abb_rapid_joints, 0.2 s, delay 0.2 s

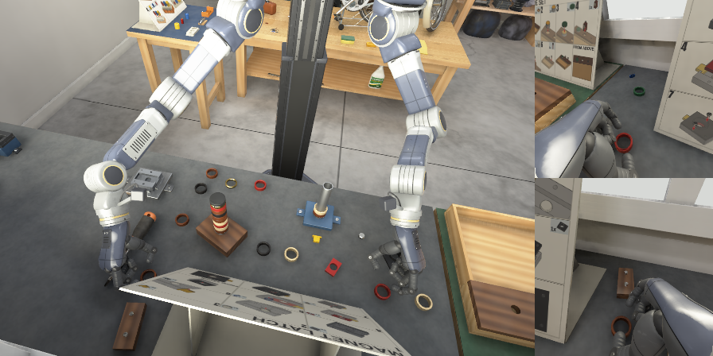R joints 44 58 -48 38 73 -50 -4, 686 -377 30, 14 49 -86, 97 -26 0, 26, tips 17 19 106, 17 75 107, 6 43 74, -10 40 66, -22 39 60. L joints 34 48 -64 73 19 -55 78, 674 167 45, 29 -43 -86, -82 -57 0, 25, tips 16 -19 106, 16 -75 108, 6 -43 74, -10 -40 66, -22 -39 59. Torso joints 605. Base. Camera 953 -118 703, -65 1 -76, -4 100 5
T_ROB_R: MoveAbsJ [43.5,58.0,-48.1,38.2,72.6,-49.9,-3.9], vmax, fine, tool0;
T_ROB_R: g_MoveTo 25.6;
T_ROB_R: Set_thumb [16.6,18.7,106.4];
T_ROB_R: Set_index [16.7,75.1,107.5];
T_ROB_R: Set_middle [6.1,43.4,74.4];
T_ROB_R: Set_ring [-9.9,40.1,66.0];
T_ROB_R: Set_little [-21.5,38.9,59.6];
T_ROB_L: MoveAbsJ [33.8,47.9,-64.4,73.1,18.8,-55.0,78.0], vmax, fine, tool0;
T_ROB_L: g_MoveTo 25.3;
T_ROB_L: Set_thumb [16.1,-19.0,106.0];
T_ROB_L: Set_index [16.2,-75.3,107.9];
T_ROB_L: Set_middle [6.2,-43.2,74.0];
T_ROB_L: Set_ring [-10.2,-40.4,66.0];
T_ROB_L: Set_little [-21.8,-39.2,59.1];
Set_torso [605.5];
Set_base [0.0,0.0,0.0];

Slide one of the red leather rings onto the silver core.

T_ROB_R: MoveAbsJ [43.5,58.0,-48.1,38.3,72.6,-50.0,-3.9], vmax, fine, tool0;
T_ROB_R: g_MoveTo 25.8;
T_ROB_R: Set_thumb [16.7,18.5,106.4];
T_ROB_R: Set_index [16.5,74.4,107.5];
T_ROB_R: Set_middle [6.1,43.2,74.6];
T_ROB_R: Set_ring [-9.9,40.2,66.3];
T_ROB_R: Set_little [-20.8,38.9,59.8];
T_ROB_L: MoveAbsJ [31.9,48.6,-63.5,67.2,18.9,-51.2,77.5], vmax, fine, tool0;
T_ROB_L: g_MoveTo 25.4;
T_ROB_L: Set_index [16.0,-75.3,107.9];
T_ROB_L: Set_middle [6.2,-43.3,73.5];
T_ROB_L: Set_ring [-10.2,-40.6,65.4];
T_ROB_L: Set_little [-21.5,-39.6,58.9];
Set_base [-0.2,-0.2,0.0];
